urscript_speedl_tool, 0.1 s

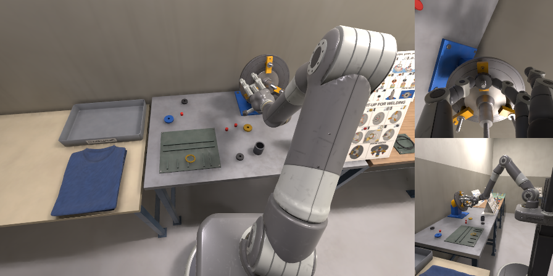R 236 646 744, -10 43 90, -44 -83 34, 35, tips 0 -31 176, 30 95 176, 0 27 177, -30 94 176. Base. Head 0 54. Camera 1693, 0 81 59, 100 0 0

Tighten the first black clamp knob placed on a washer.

speedl(in_tool([0.013, 0.010, 0.000, 0.00, 0.00, 0.00]), a=5)
rq_move(223)
set_thumb([0.000, 0.000, 0.000])
set_index([0.000, 0.000, 0.000])
set_middle([0.000, -0.013, -0.008])
set_ring([0.000, 0.000, 0.000])
set_base([0.000, 0.000, 0.00])
set_head([0.00, 0.00])
